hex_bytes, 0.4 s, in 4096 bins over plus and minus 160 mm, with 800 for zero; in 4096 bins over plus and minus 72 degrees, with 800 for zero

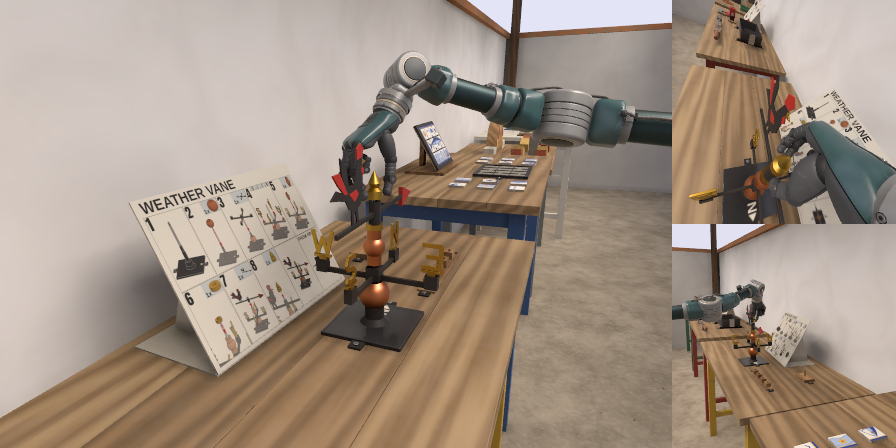R 62 172 798, 9 98 -18, -88 0 -48, 37, tips 15 21 124, 24 73 126, 6 73 126, -9 40 66, -21 39 60. Base. Camera 429, -1 28 96, 100 2 0

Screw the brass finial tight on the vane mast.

8047F3810793802A25EEC8068697FB7FC7AC7FA8007A77F9800800800800800800800800800
